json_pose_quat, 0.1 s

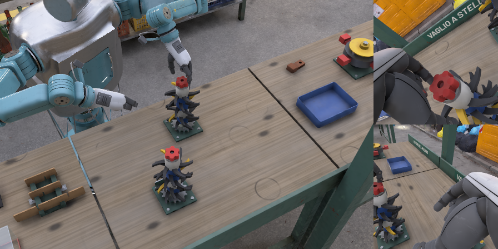R 517 -124 335, -23 58 -78, 93 38 0, 39, tips 15 10 124, 15 83 125, 6 44 74. L 516 134 261, 0 0 -100, -100 1 0, 40, tips 15 -11 124, 13 -87 125, 7 -44 74. Base. Camera 1241 -625 1274, -43 47 -77, 74 67 0
{"right": {"position": [0.517, -0.124, 0.335], "rotation": [0.274, -0.527, -0.783, -0.184], "gripper": 0.039, "thumb": [0.015, 0.010, 0.124], "index": [0.015, 0.083, 0.125], "middle": [0.006, 0.044, 0.074]}, "left": {"position": [0.516, 0.134, 0.261], "rotation": [0.002, -0.703, 0.711, 0.000], "gripper": 0.040, "thumb": [0.015, -0.011, 0.124], "index": [0.013, -0.087, 0.125], "middle": [0.007, -0.044, 0.074]}, "base": [0.000, 0.000, 0.000]}

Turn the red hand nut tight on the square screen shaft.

{"right": {"gripper": 0.038, "thumb": [0.015, 0.009, 0.124]}, "left": {"position": [0.520, 0.122, 0.261], "rotation": [0.002, -0.710, 0.704, 0.000], "thumb": [0.015, -0.010, 0.124], "index": [0.015, -0.088, 0.125]}}
